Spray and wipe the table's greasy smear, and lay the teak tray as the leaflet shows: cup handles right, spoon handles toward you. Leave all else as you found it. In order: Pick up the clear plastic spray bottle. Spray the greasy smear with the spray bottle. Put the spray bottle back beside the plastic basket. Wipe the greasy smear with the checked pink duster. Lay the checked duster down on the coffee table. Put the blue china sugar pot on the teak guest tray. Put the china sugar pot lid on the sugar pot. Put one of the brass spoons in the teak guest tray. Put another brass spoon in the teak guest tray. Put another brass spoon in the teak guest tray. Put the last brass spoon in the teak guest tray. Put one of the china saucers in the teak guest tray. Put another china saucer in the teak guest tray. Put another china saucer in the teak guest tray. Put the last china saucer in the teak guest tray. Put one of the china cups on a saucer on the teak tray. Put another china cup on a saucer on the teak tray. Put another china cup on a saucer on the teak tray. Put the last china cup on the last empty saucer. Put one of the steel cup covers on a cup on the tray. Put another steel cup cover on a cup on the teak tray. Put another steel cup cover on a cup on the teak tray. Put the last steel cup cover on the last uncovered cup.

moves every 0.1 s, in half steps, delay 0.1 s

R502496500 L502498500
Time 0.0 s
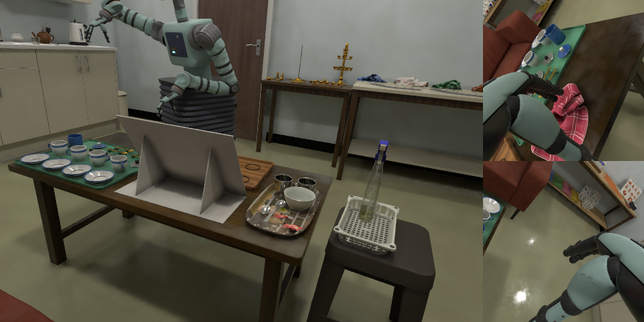C520 R318504658500600500425500433081t513490603i518589604m503590605e305459742 L408589638500600500574500567081t513510603i518411604m503411605e491555687

L501494490502498504500e503506482
L498488474505496510500e505512464
L495484452511494517500
L497480432514492523500
L498474420516492529500
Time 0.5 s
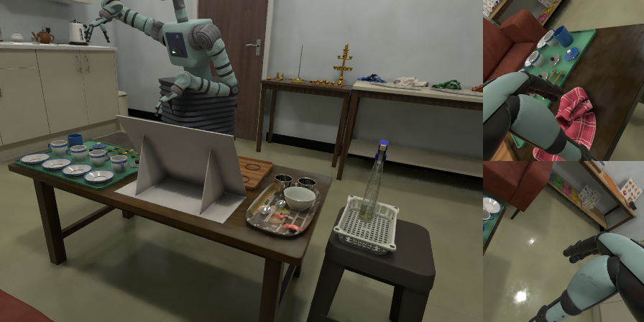C520 R318504658500600500425500433081t513490603i518589604m503590605e305459742 L407587631491599506572502570081t513510603i518411604m503411605e491557681

R502498502 L498470416516490531500
L502470416516488531500
L504470416518488531500
L508470416518488531500
L512468417516488531500
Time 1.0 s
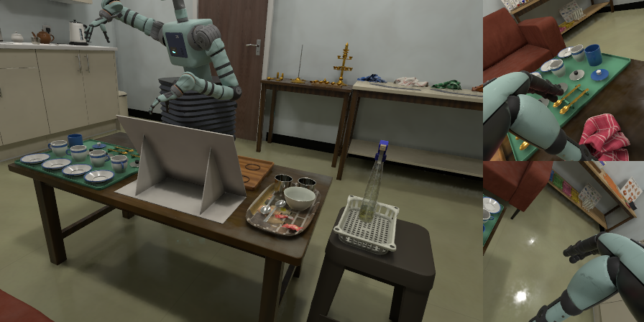C520 R318504658500600500425500433081t513490603i518589604m503590605e305459742 L406580608462590521563509577081t513510603i518411604m503411605e494559662

L514468419516488533500
L516468421518488533500
L520468423518488531500e505490458
L523468425516488531500e499492464
L525468426516488531500e496494466
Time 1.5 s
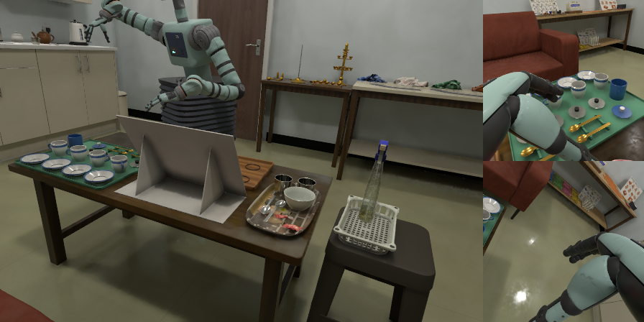C520 R318504658500600500425500433081t513490603i518589604m503590605e305459742 L409571585435570529551512585081t513510603i518411604m503411605e499555647

L527468426518488531500e492496467
L531466428518488531500e486498469
L535466430518488531500e484500471
L537466430518488531500
L539464433518488531500
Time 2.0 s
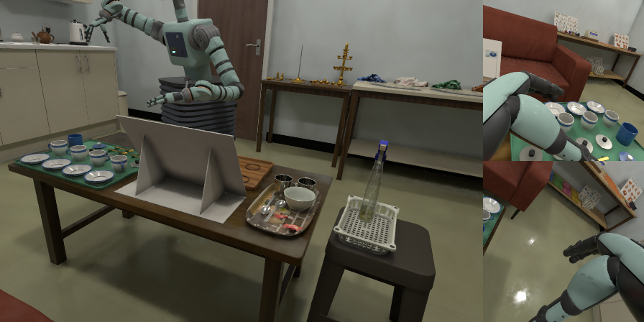C520 R318504658500600500425500433081t513490603i518589604m503590605e305459742 L417561565415542531538509592081t513510603i518411604m503411605e497554638

L541464435516488531500
L545464435516488531500
L544464441516490529500
L542468447516490527500
L535474458513492521500
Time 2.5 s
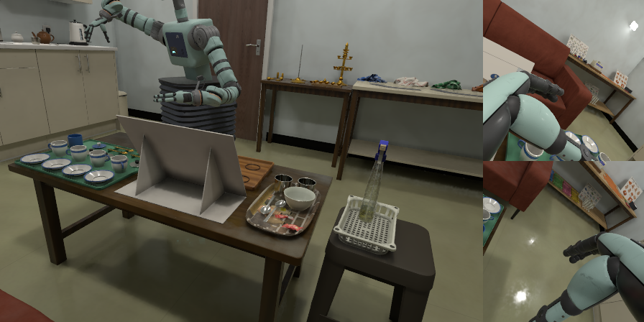C520 R318504658500600500425500433081t513490603i518589604m503590605e305459742 L428551546404510527527503596081t513510603i518411604m503411605e493552629

L524480474507494515500
L511488487504496506500
L504492496502498502500
hold
hold
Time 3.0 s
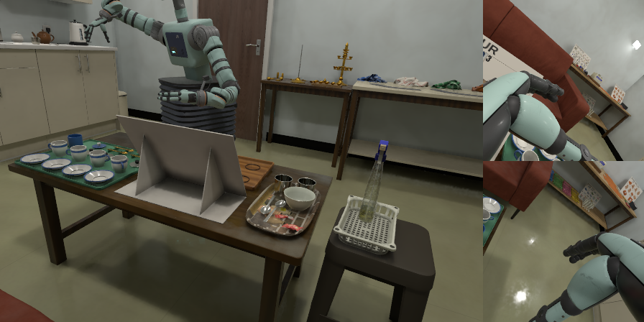C520 R318504658500600500425500433081t513490603i518589604m503590605e305459742 L432548540403500523523500597081t513510603i518411604m503411605e492551625

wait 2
L500496504
L500494506
hold
L500494502
hold
L500496502
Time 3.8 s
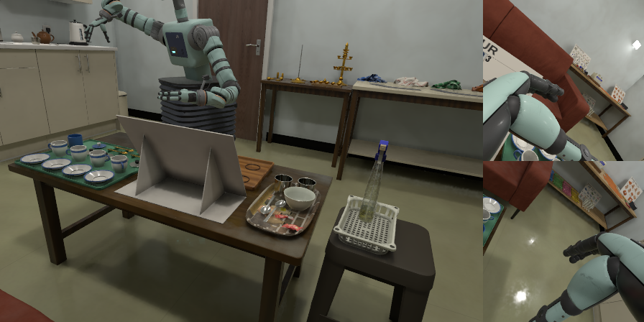C520 R318504658500600500425500433081t513490603i518589604m503590605e305459742 L432547541403500523523500597081t513510603i518411604m503411605e492551626

hold
R504498502498500498500
R512504499497502490500
R523510494493502479500
R533514490490504467500e494518500
R545514487487508455500e494520500
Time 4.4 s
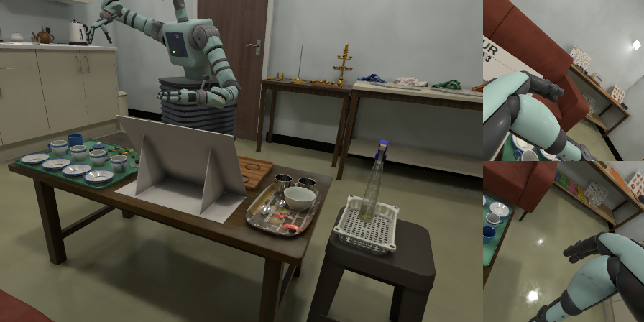C520 R323506656511599497425506434081t513490603i518589604m503590605e305461742 L432547541403500523523500597081t513510603i518411604m503411605e492551626

R557510484486510443500e490530501
R568504481483514429500e490536503
R574492477482522415500e487546507
R572474475483528403500e487552511
R562452472486536391500e489554511
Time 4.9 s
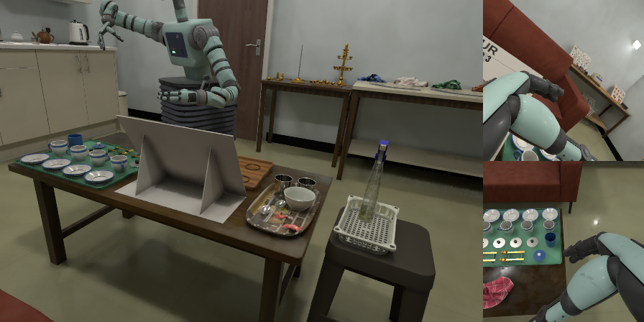C520 R342506649566571477432545442081t513490603i518589604m503590605e302469743 L432547541403500523523500597081t513510603i518411604m503411605e492551626

R546430469489544379500e491558513
R518414467491548367500e493562518
R478402468494554357500e494568526
R432402471501558348500e498570528
R387416480503558340500e502570532
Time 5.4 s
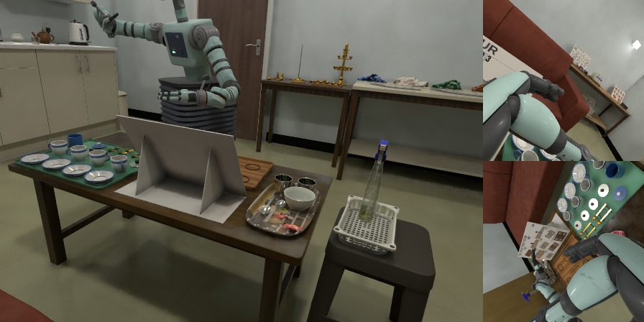C520 R346482639572470437498589455081t513490603i518589604m503590605e300483748 L432547541403500523523500597081t513510603i518411604m503411605e492551626

R346442491506558336500
R315482509506560332500
R300524528504560332500
R304568550502560336500
R318604571499560342500
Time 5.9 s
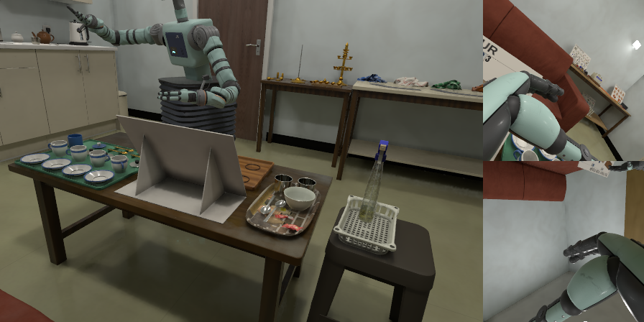C520 R295476640448455428572523434081t513490603i518589604m503590605e302500758 L432547541403500523523500597081t513510603i518411604m503411605e492551626

R345632589499562348500e523554544
R380650604498564358500e525552542
R418658612497564367500e525542542
R450650613498562382500e523534538
R478636611500560394500e524528534
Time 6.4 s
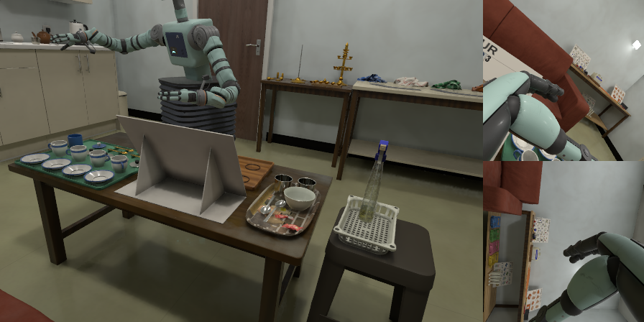C520 R261518668424558471502458409081t513490603i518589604m503590605e308512771 L432547541403500523523500597081t513510603i518411604m503411605e492551626

R501618604503556406500e522522532
R515598593504550420500e520518527
R524578582505544432500e516514523
R527560568506536446500e515510519
R526544554507528458500e511506513
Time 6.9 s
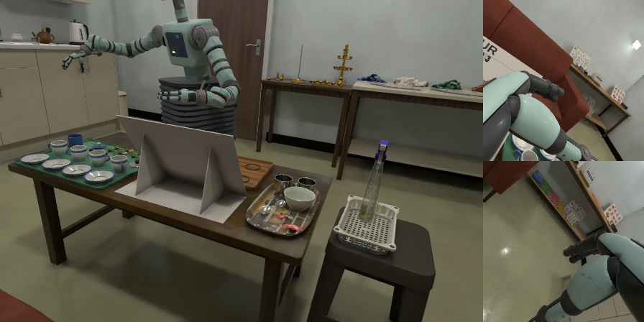C520 R265548694480598496437484424081t513490603i518589604m503590605e315518781 L432547541403500523523500597081t513510603i518411604m503411605e492551626

R521528542506520468500e507504509
R514516527503514480500e504504504
hold
R502498504
hold
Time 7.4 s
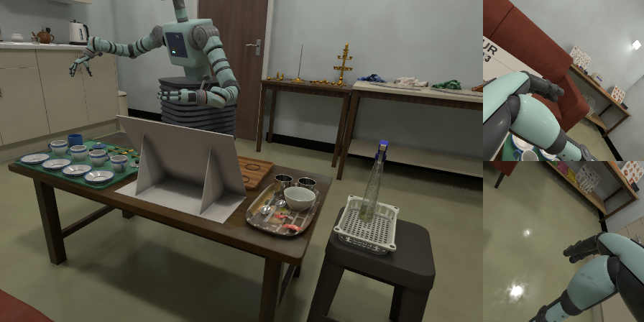C520 R269554701500600500425500434081t513490603i518589604m503590605e317519784 L432547541403500523523500597081t513510603i518411604m503411605e492551626

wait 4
R502494502
hold
hold
hold
R502504502500500498500 L502504502
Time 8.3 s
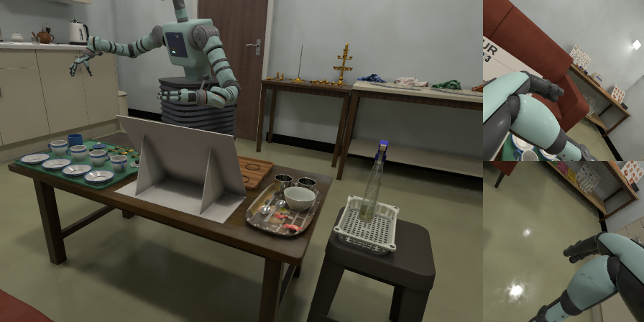C520 R269553701500600500425500434081t513490603i518589604m503590605e317518784 L432547541403500523523500597081t513510603i518411604m503411605e492551626

R500518500e490500499 L500518502e496518498
R500534500e482502505 L500532500502500498500e500536498
R500548500502500498500e482512505 L500546500e502550496
R500554500e484518503 L500552500e500552498
R500548502e486518503 L500548500e498550498
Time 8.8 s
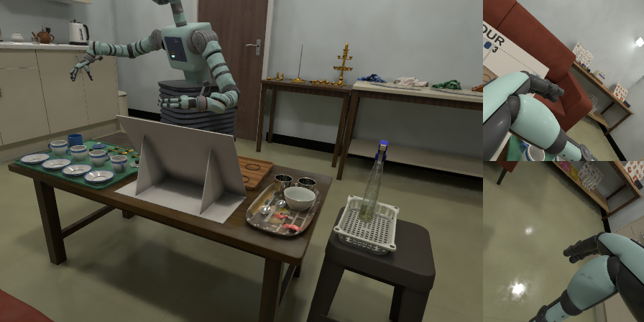C520 R269562701501600501425501434081t513490603i518589604m503590605e314520785 L432555541403501523523499597081t513510603i518411604m503411605e492558626

R502538502e488516503 L502538502e500548498
R502534502e488516501 L502534502e502546498
R502536502e488514501 L502536502500500500500e502546498
R500534502e488510499 L500534502e502546498
R502534502e488504497 L502534500e500546496
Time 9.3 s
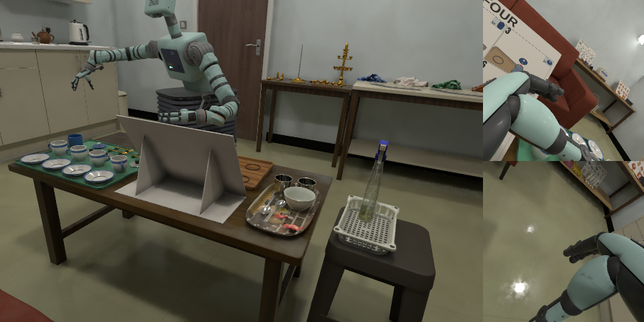C520 R269574701501600501425502434081t513490603i518589604m503590605e311524787 L432568541403501523523499597081t513510603i518411604m503411605e492571625

R502532502e488498495 L502532500e500546496
R502526502e490496495 L502528502498500502500e502546496
R502516500498500502500e496516500 L502518502e504544496
R502502502e500524502 L502504502498500504500e504528496
Re500508502 L500494502e500510496
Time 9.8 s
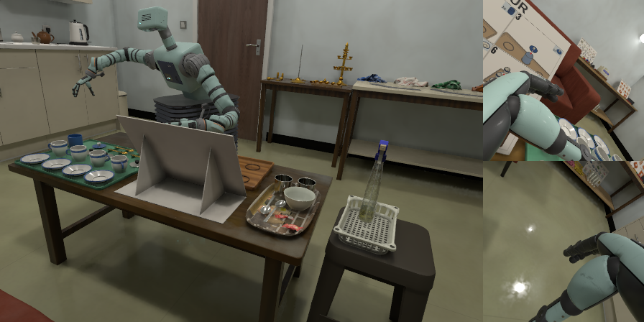C520 R269583701500600501425501434081t513490603i518589604m503590605e309525786 L432577541403501523523499597081t513510603i518411604m503411605e494584625

R504492504 L502492502e496500498
Le494500498
hold
hold
B499502501
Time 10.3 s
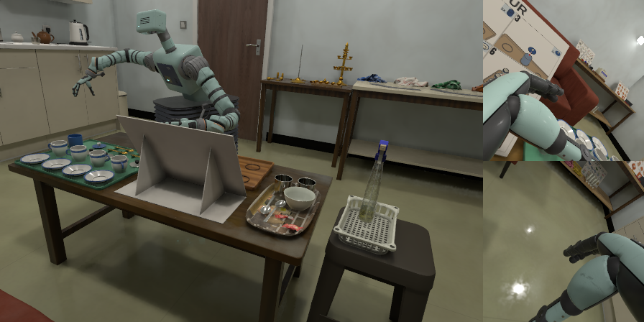C520 R269582701500600500425500434081t513490603i518589604m503590605e309526787 L432576541403500523523501597081t513510603i518411604m503411605e494585625

B498507503
B496514506
B493521509
B491528512
B489534516
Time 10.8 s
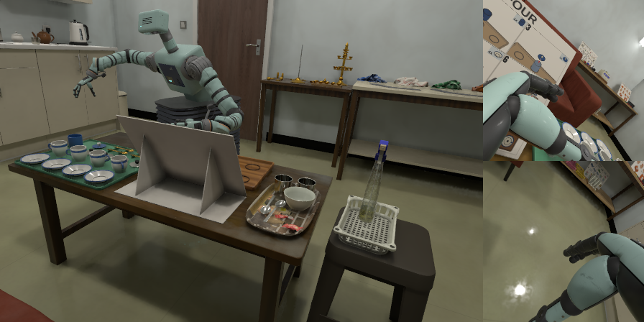C520 R275583695500600500426500432081t513490603i518589604m503590605e313526782 L440576538402500521521500598081t513510603i518411604m503411605e501585623

B487540518
B485546520
B484551523
B482555525
B480559526
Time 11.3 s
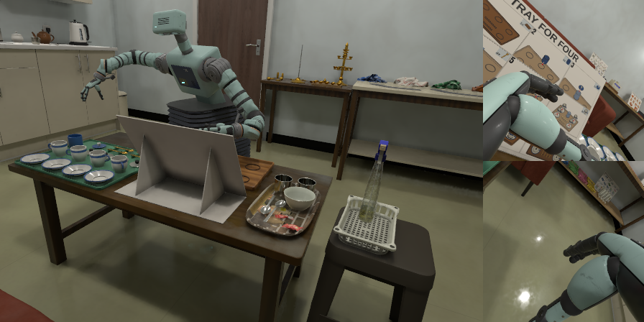C520 R298583672500600500431500427081t513490603i518589604m503590605e330526761 L475576527401500514514500599081t513510603i518411604m503411605e529585616

B479562528
B479564529
B478566530
L500498502 B477568531
B477568530
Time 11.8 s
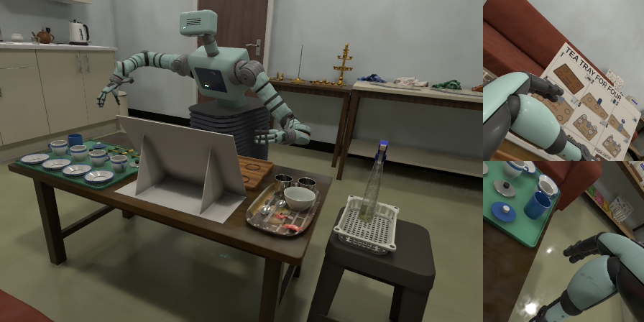C520 R336583640500600500440501420081t513490603i518589604m503590605e358526732 L527576515400500503503500600081t513510603i518411604m503411605e571585610

B478567530
B478565530
B479563529
B480561527
R500498504 B481558526
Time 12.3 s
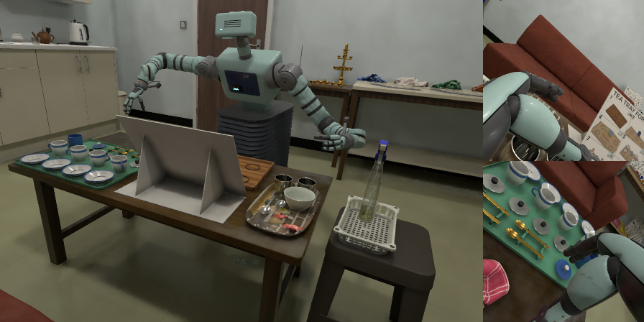C520 R380583611500600500449500414081t513490603i518589604m503590605e391526705 L584576509400500492492500600081t513510603i518411604m503411605e617585608

B482554524
B483549522
B485544520
B488539517
B490532514
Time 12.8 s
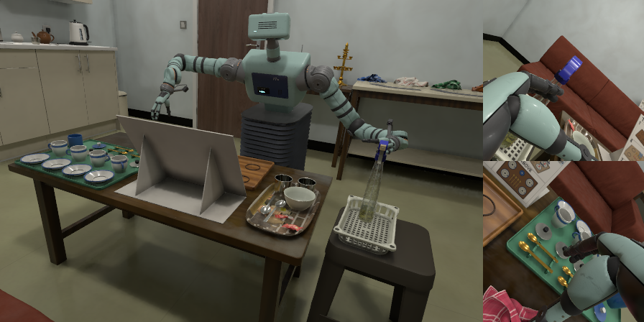C520 R417582592500600500457500410081t513490603i518589604m503590605e420526687 L629576508401500483483500599081t513510603i518411604m503411605e653585610

B492526512
B494519509
B496512505
hold
hold
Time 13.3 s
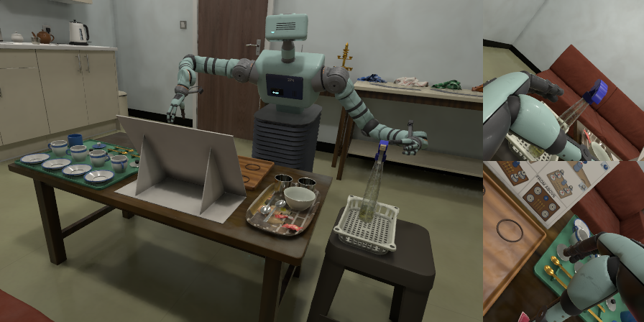C520 R434582585500600500461500408081t513490603i518589604m503590605e433526679 L649577509402500479479500598081t513510603i518411604m503411605e669585612

hold
hold
hold
hold
hold
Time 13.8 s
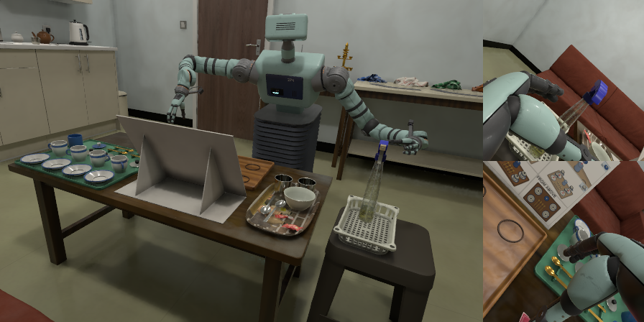C520 R433583585500600500461500408081t513490603i518589604m503590605e433526679 L649576510402500479479500598081t513510603i518411604m503411605e669585612

L491504483500502500500
L483512461500504500500
L474520440500504500500
L465528423500506500500
L460532413500506498500
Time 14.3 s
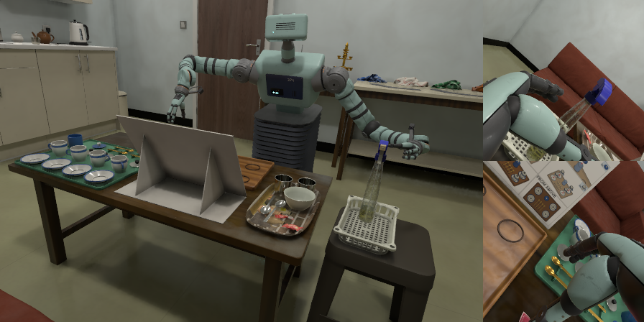C520 R433583585500600500461500408081t513490603i518589604m503590605e433526679 L646579502402499482482500598081t513510603i518411604m503411605e667586604

L459534407500506498500
L454532409500506498500
L448530416502506498500
L434520435
L423510456500500498500
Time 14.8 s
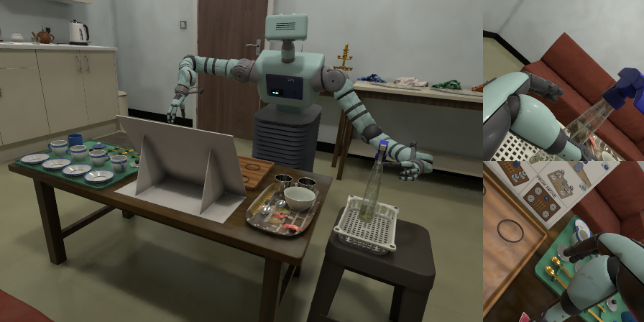C520 R433583585500600500461500408081t513490603i518589604m503590605e433526679 L633589477401499489489500599081t513510603i518411604m503411605e655584576

L419504476500500498500
L421498488
L432498493
L446498496
L458496497
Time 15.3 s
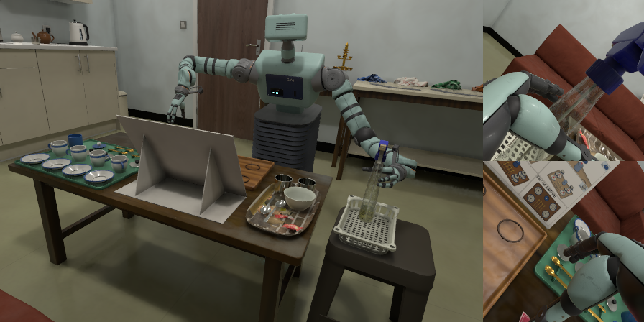C520 R433583585500600500461500408081t513490603i518589604m503590605e433526679 L612591470401500490490500599081t513510603i518411604m503411605e645587571

L468496498
L482496501
hold
hold
hold
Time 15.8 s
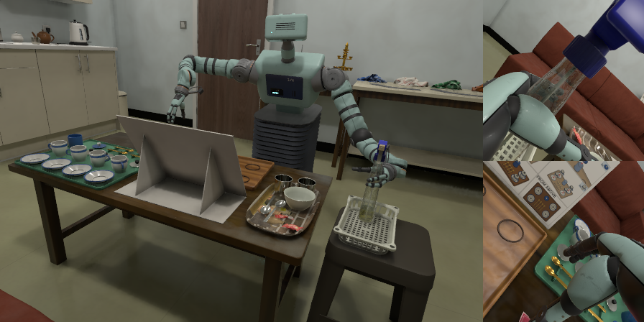C520 R433583585500600500461500408081t513490603i518589604m503590605e433526679 L605591470401500490490500599081t513510603i518411604m503411605e642588571

hold
hold
L504496500
hold
hold
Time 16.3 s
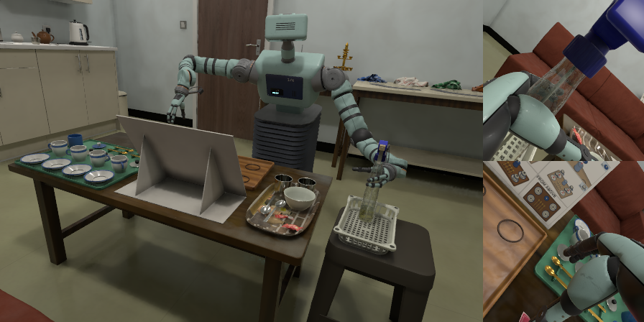C520 R433583585500600500461500408081t513490603i518589604m503590605e433526679 L605591470401500490490500599081t513510603i518411604m503411605e642588570

hold
Lt502490501i500501500m500512500
Lt503483503i501511503m500517501
Lt503474502i502518503m499514501
Lt503475500i502518503m499517498
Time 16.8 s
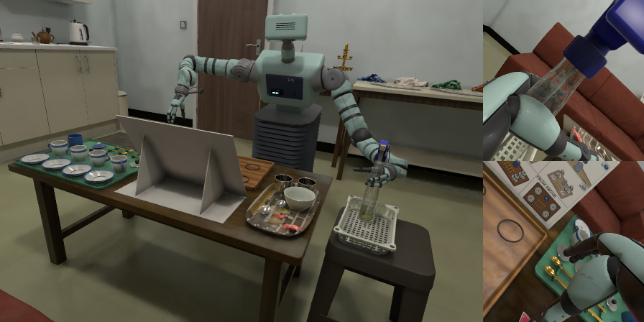C520 R433583585500600500461500408081t513490603i518589604m503590605e433526679 L605591470401500490490500599072t514502605i518414605m503421606e642588570

Li501518501m500517497
Li500518499m501516496
Li499517498m501515494
Li499517496m501515493
Li498516495m501514493
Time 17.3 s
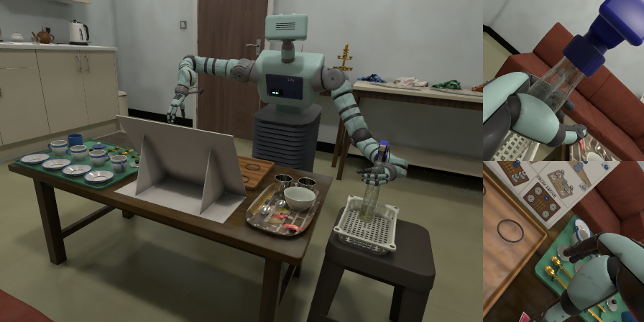C520 R433583585500600500461500408081t513490603i518589604m503590605e433526679 L605591470401500490490500599020t517477605i520444607m504445601e642588570

Li498516493m500513491
Li498512494m500512491
Li499508494m500511489
Lt499499499i499508494m500509489
Lt498499499i499508493m500508488
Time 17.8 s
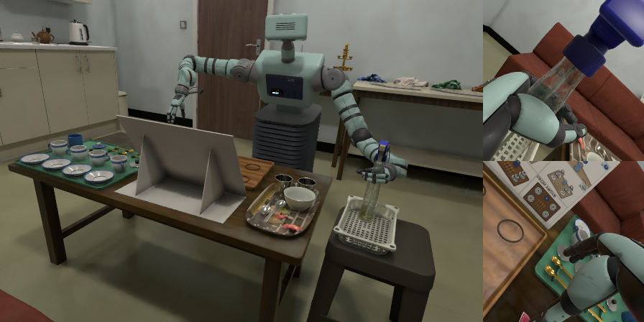C520 R433583585500600500461500408081t513490603i518589604m503590605e433526679 L605591470401500490490500599000t517477605i517466598m504466588e642588570

Lt497499499i499508493m500507488
Lt497498499i499506493m500505489
Lt497497499m500502491
Lt497495499i500502495m500500493
hold
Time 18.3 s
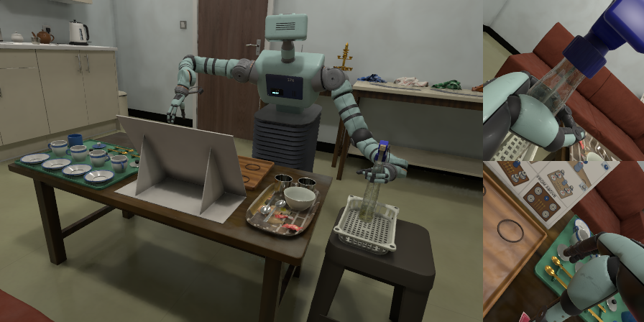C520 R433583585500600500461500408081t513490603i518589604m503590605e433526679 L605591470401500490490500599000t514478604i516472591m504476569e642588570

Lt495496500i500501496m501498495
Lt495495500i500501496m501498495
L500486502t495494500i499502495m501498495
L500472502i499503494m501498494
L502458502i499503493
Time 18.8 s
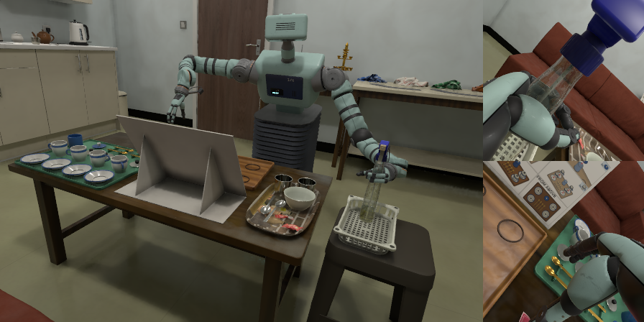C520 R433583585500600500461500408081t513490603i518589604m503590605e433526679 L605590470401500490490500599000t508475604i516473586m505474565e643588571

L502446502t500496499i499504492
L500430502
L500416502
L504412506502500498500
L505418512506500496500
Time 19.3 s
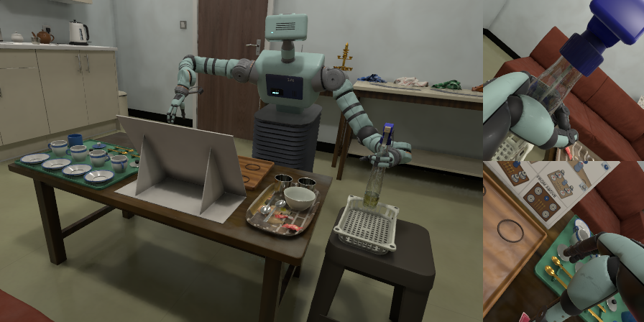C520 R433583585500600500461500408081t513490603i518589604m503590605e433526679 L605575469401500489489500599000t506475604i515474581m505474565e650584570

L509436521510500495500
L512454527517502491500
L514466531519502489500
L512472533519500489500
L508480527517500491500
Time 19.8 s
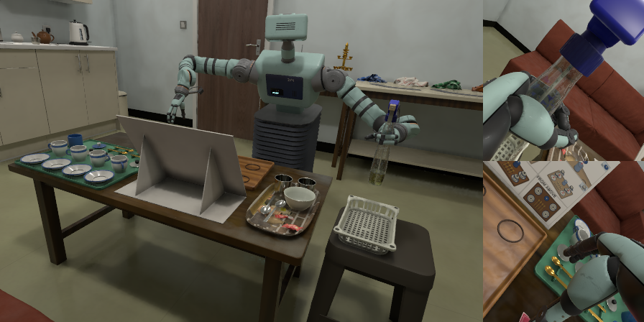C520 R433583585500600500461500408081t513490603i518589604m503590605e433526679 L608560475401508490489488599000t506475604i515474581m505474565e666571573

L507486517511500493500
L503490508
hold
L500496502500502500500
hold
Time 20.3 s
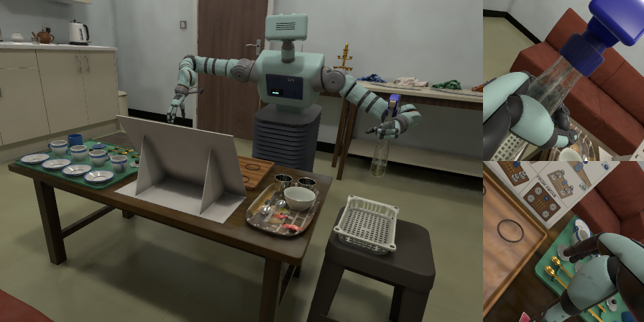C520 R433583585500600500461500408081t513490603i518589604m503590605e433526679 L609557479401514491488480597000t506475604i515474581m505474565e673563575

hold
hold
B498497499
B493490496
B488483493
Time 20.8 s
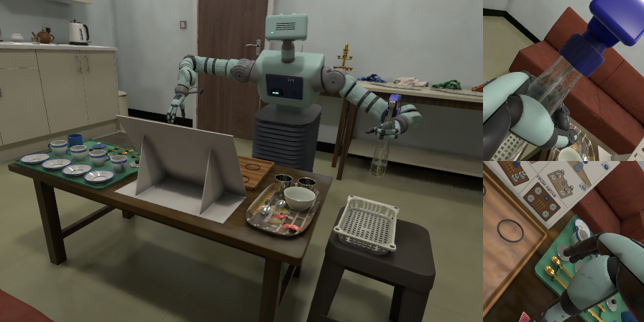C520 R433583585500600501461501408081t513490603i518589604m503590605e432526680 L609558479401514492489480597000t506475604i515475580m505474565e672563575

B484476491
B479469488
B475463486
B472458484
B468454482
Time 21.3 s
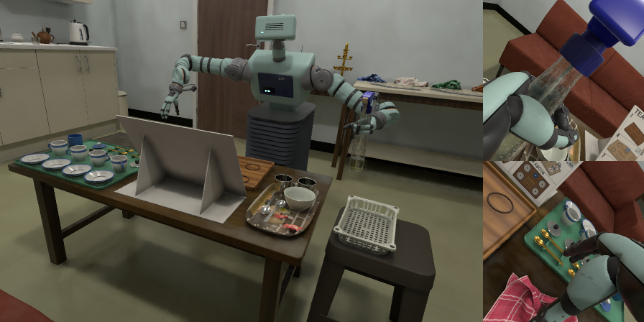C520 R420583605500600501457500410081t513490603i518589604m503590605e424526701 L592558493401514496493480598000t506475604i515475580m505474565e659563586

B465450480
B463446479
B462444478
B461443478
B460443477
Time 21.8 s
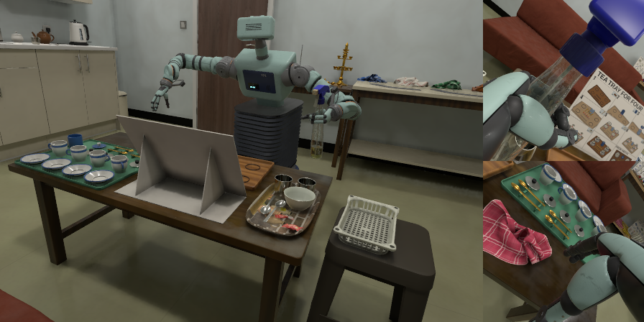C520 R398583647500600500450500413081t513490603i518589604m503590605e408526741 L560557521401514503500480598000t506475604i515475580m505474565e634563609

B461443477
B462445478
B464447480
B466450481
B468454482
